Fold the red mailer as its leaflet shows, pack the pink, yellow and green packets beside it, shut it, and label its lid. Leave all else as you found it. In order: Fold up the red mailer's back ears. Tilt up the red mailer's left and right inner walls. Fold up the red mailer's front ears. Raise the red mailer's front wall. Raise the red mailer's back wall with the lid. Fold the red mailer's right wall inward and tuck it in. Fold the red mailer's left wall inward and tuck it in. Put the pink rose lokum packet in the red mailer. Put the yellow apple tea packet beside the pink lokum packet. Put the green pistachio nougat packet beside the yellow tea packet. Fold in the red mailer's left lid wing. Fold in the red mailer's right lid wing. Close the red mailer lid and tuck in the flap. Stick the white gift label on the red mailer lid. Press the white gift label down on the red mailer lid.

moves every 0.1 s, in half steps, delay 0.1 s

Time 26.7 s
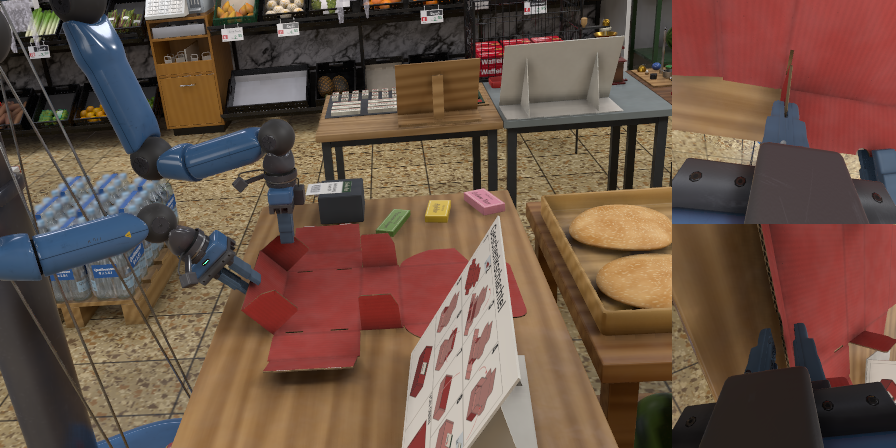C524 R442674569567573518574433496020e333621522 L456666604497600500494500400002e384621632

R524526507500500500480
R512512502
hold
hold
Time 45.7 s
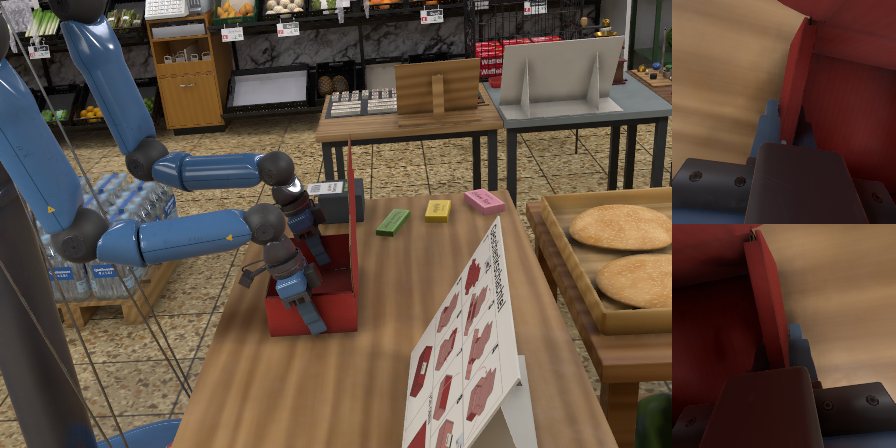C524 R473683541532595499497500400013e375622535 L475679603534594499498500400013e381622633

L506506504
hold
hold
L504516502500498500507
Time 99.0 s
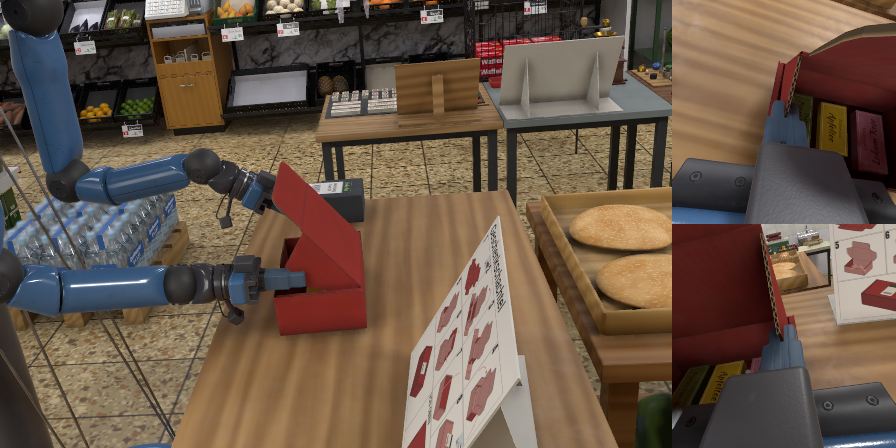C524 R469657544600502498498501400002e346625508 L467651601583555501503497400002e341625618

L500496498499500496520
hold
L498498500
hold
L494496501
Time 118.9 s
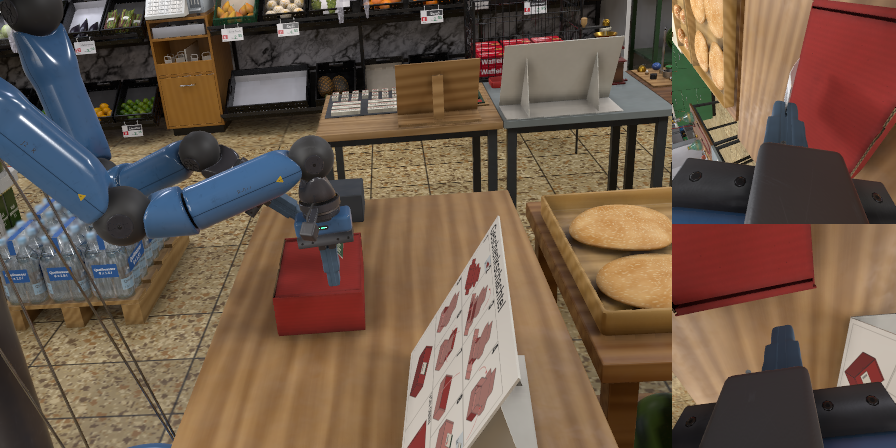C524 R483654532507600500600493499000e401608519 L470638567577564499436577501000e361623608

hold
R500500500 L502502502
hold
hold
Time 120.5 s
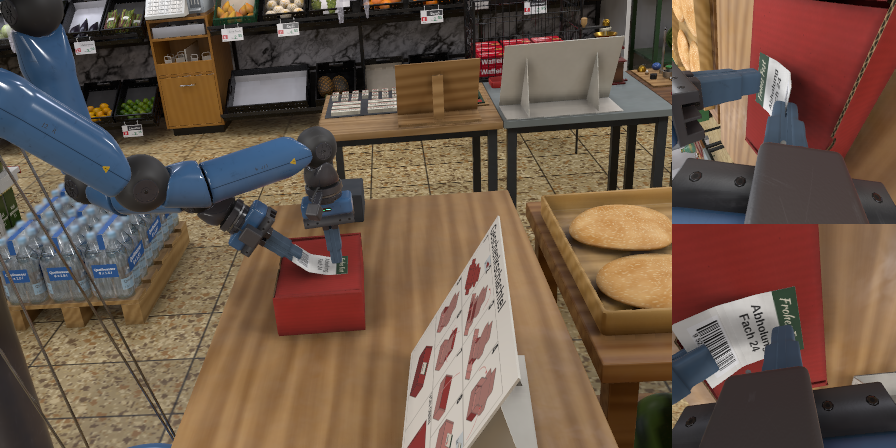C524 R484662567507600499600493498000e407600535 L465660568577564498436577502000e353624612

R500520498 L498506500500500500512
R498512498
hold
hold
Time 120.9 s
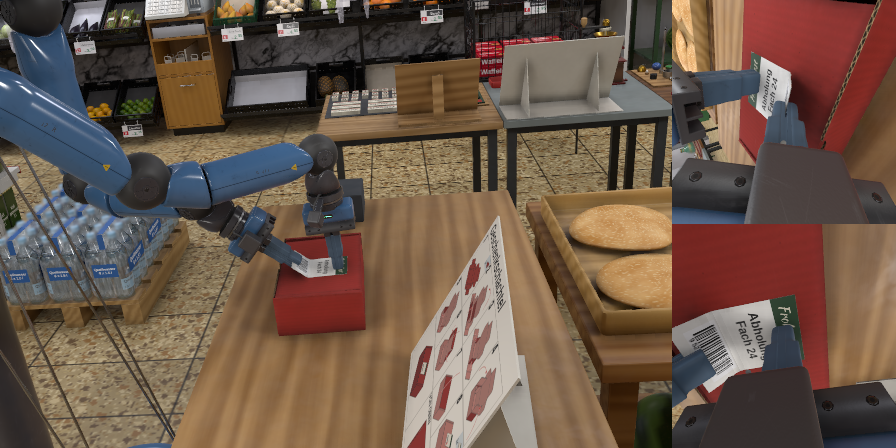C524 R484665567507600500600493498000e407600535 L464662568577564498436577502006e353624613

hold
L502500498
L500500498
L490496499
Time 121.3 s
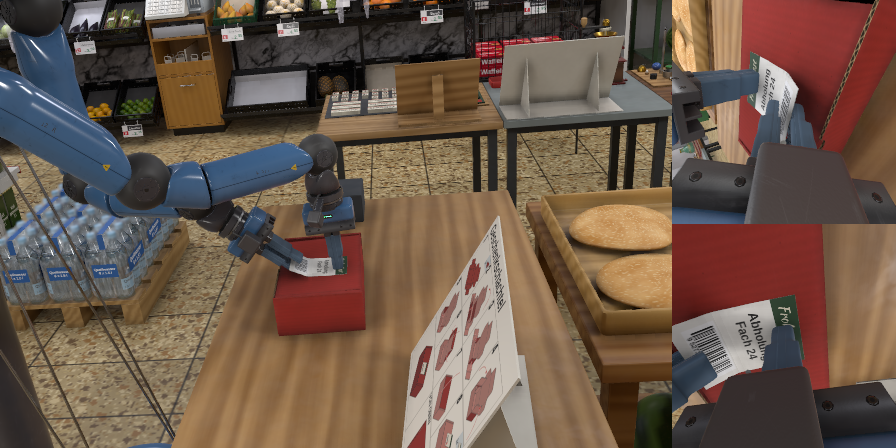C524 R484665567507600500600493498000e407600535 L464662568577564498436577502012e353624613

L478492501
L465484503
R498510498 L456478510500500500540
R498500498 L448474537500500500540
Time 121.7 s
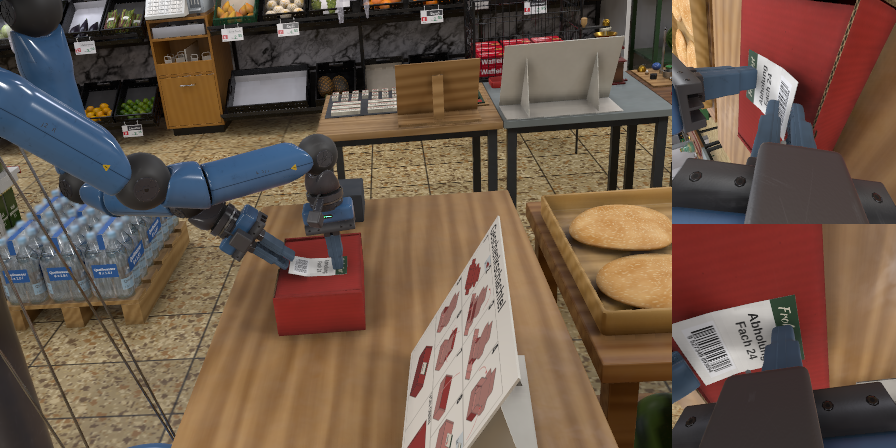C524 R484665567507600500600493498000e407600535 L459660568577564498436577502012e349625615

R492490499 L442474569500500500540
R464488501 L440472583500500500540
R437492501 L436468584500500500540
R450508499 L434468584500500500529
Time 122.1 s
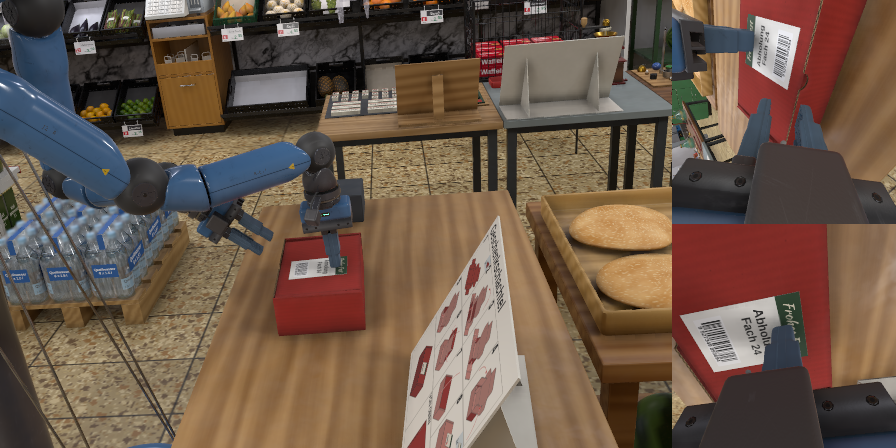C524 R481663567507600500600493498000e404603534 L447654580576564498436576502035e335624624

R480520499 L441472577
R498518500 L467484548
R502508500
R500498500 L504502501
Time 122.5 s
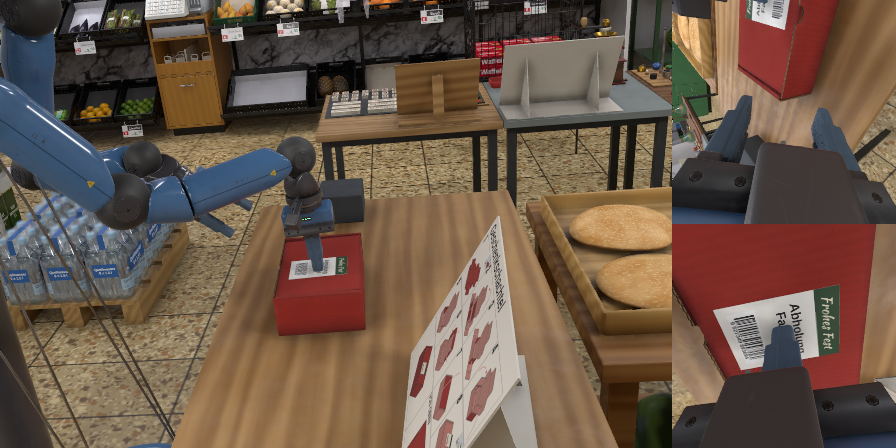C524 R474665567507600500600493498000e398608533 L434648596577564497436577502064e318620630

R494488499 L504502499
R465486501
R437492503
R449508501
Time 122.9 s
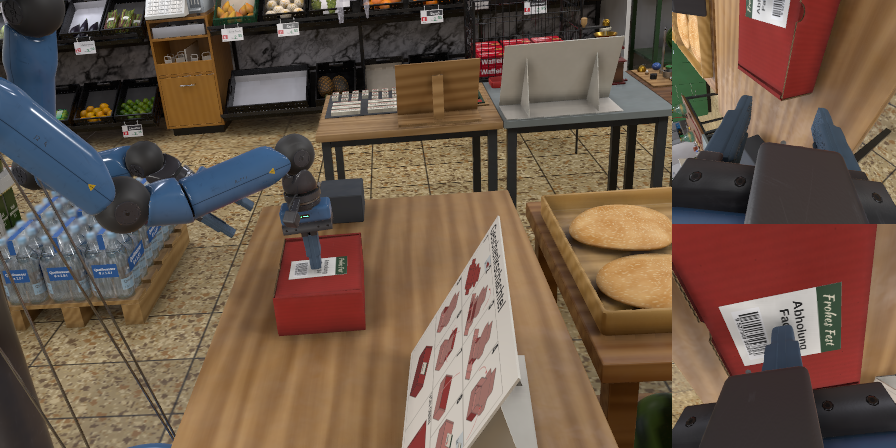C524 R471663567507600500600493498000e395610532 L435648595576565498435576502064e318620630

R482520500
R500516500
hold
R502506500
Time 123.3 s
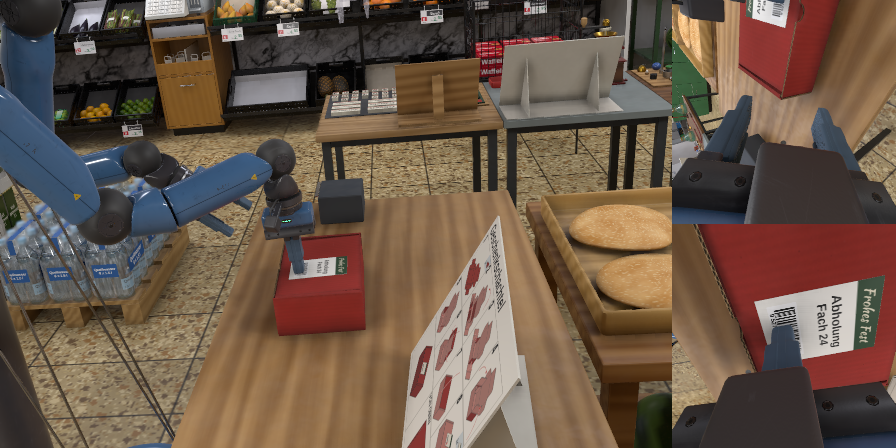C524 R464665567507600500600493498000e390613531 L434648595577564498436577502064e318620630

hold
R500500498
R493466489
R483430475500500500540
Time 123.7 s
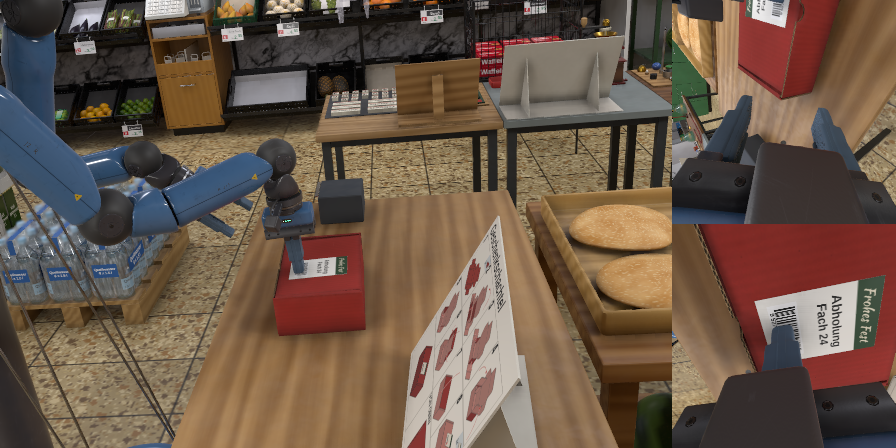C524 R464664567507600500600493498000e390613530 L435648595576564498436576502064e318620630

R466426455500500500540
R448442436500500498540
R442460425503500494540
R442470421504500488540
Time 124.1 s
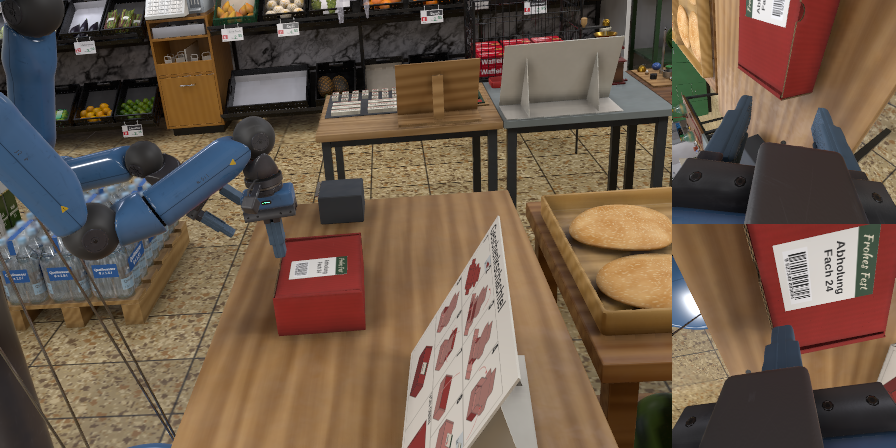C524 R456650556509600501600491498000e384617525 L435648596576564498436576502064e318620630

R442474421504500486540
R445478428504500486540
R466486455501500492528
hold
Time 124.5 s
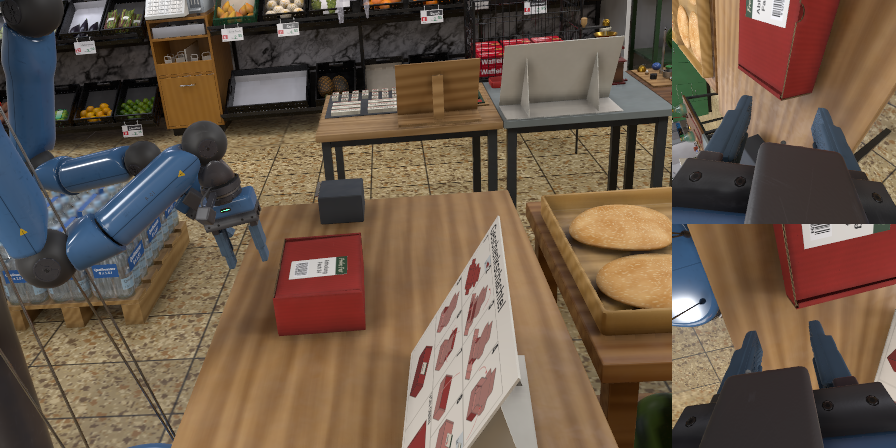C524 R444645540519598504598481497064e365623515 L435648595576564498436577502064e318620630

R500500498
hold
hold
hold
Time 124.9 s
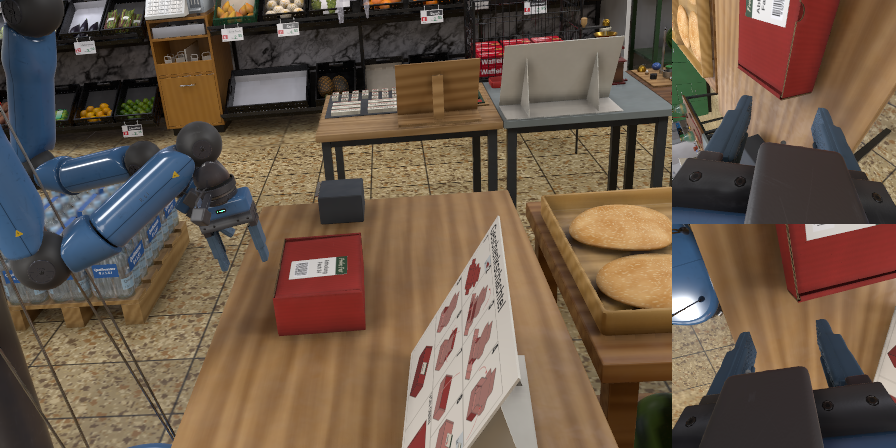C524 R444645540518598504598482497064e365623515 L435648596576564498436576502064e318620630

hold
hold
hold
hold
hold
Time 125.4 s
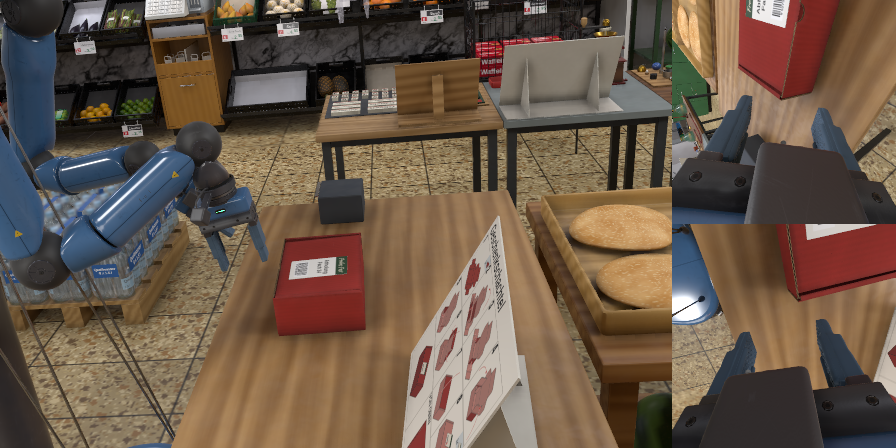C524 R444645539518598504598482497064e366623515 L435648595576564498436576502064e318620630

hold
hold
hold
hold
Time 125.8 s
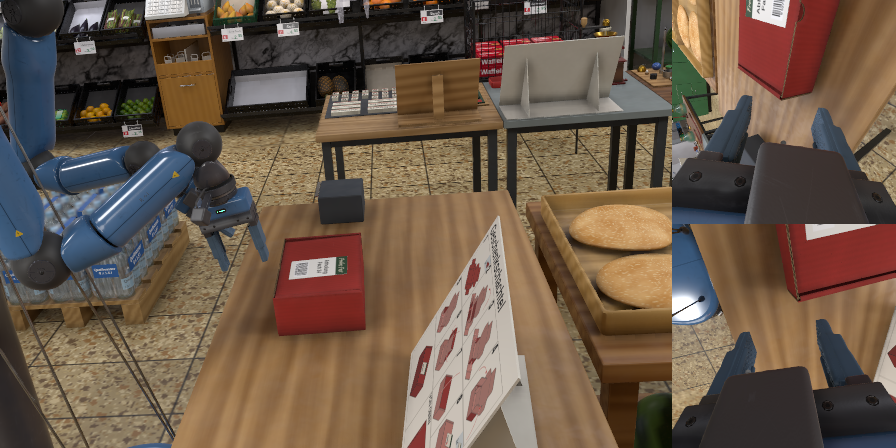C524 R444645539518598504598482497064e366623515 L435648595576564498436576502064e318620630

hold
hold
hold
hold
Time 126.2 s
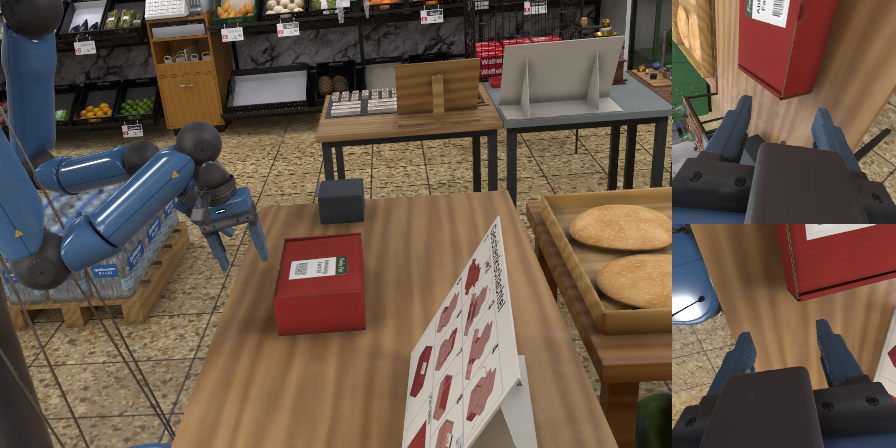C524 R444645539518598504598482497064e366623515 L435648595576564498436576502064e318620630

done
